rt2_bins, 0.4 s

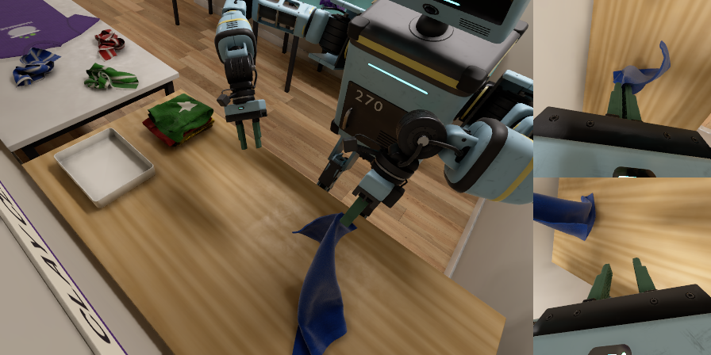R 432 -218 248, 29 58 -76, 46 -78 -43, 36. L 513 135 359, 42 -6 -90, -91 -6 -42, 3. Base. Camera 874 183 844, -50 -37 -78, -68 72 10

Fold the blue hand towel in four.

0 128 133 136 155 162 98 171 126 130 147 127 128 114 242 128 128 128
